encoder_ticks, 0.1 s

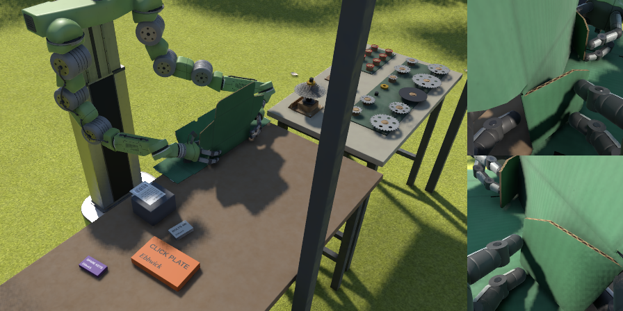R joints -15 -15 36 76 77 -68 36, 518 110 812, 37 85 -37, 93 -36 11, 40, tips 19 -28 146, 18 28 146, -18 27 146, -18 -28 146. L joints 39 18 44 20 118 -140 39, 534 295 828, 24 -90 -36, -96 -27 4, 52, tips 19 35 146, 18 -33 147, -18 -33 147, -18 33 147. Torso joints 624. Base. Camera 1527 -985 2002, -49 60 -63, 77 64 1
1875,1879,2455,2914,2925,1276,2461,40,19,-28,146,18,28,146,-18,27,146,-18,-28,146,2495,2248,2545,2273,3390,455,2488,52,19,35,146,18,-33,147,-18,-33,147,-18,33,147,624,0,0,2048

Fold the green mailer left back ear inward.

1872,1883,2442,2904,2908,1293,2437,39,18,-28,146,18,27,147,-18,27,146,-18,-20,146,2493,2181,2595,2320,3351,484,2501,37,19,29,145,18,-24,145,-18,-24,145,-18,23,145,623,0,0,2048
